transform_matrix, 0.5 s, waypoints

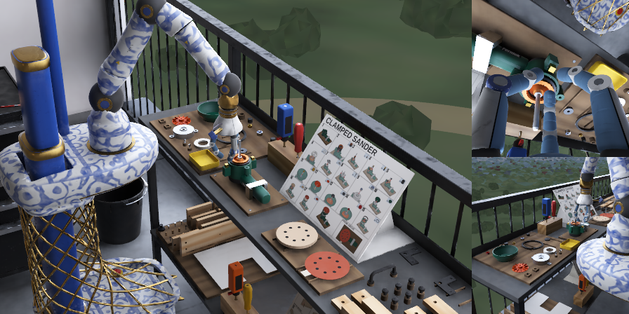R 363 -251 125, -1 4 -100, 1 100 4, 28, tips 0 -19 147, 16 9 146, -25 13 148. Base. Camera -597 -2048 1298, 42 76 -50, 88 -48 0
matrix: -1.000 0.006 -0.007 0.363 0.006 0.999 0.045 -0.251 0.007 0.045 -0.999 0.125; gripper: 0.028; thumb: 0.000 -0.019 0.147; index: 0.016 0.009 0.146; middle: -0.025 0.013 0.148
base: 0.000 0.000 0.000

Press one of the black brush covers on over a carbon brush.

matrix: -1.000 -0.002 -0.009 0.363 -0.003 0.999 0.044 -0.244 0.008 0.044 -0.999 0.129; gripper: 0.027; thumb: 0.000 -0.023 0.147; index: 0.020 0.011 0.146; middle: -0.020 0.012 0.147
